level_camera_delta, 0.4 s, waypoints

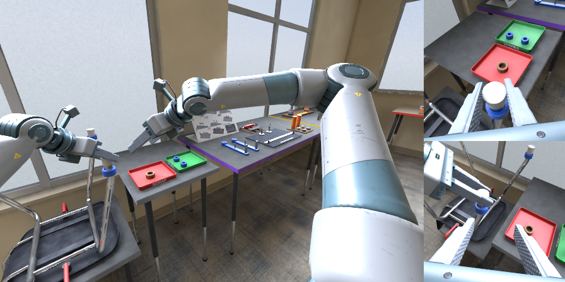R -218 212 529, -71 61 36, 45 0 89, 70. L -361 280 569, 16 62 77, 98 0 -20, 36. Base. Camera 478, 0 36 93, 100 0 0

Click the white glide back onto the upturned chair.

R500500500500501500500 L500532500500500500464 B500500500
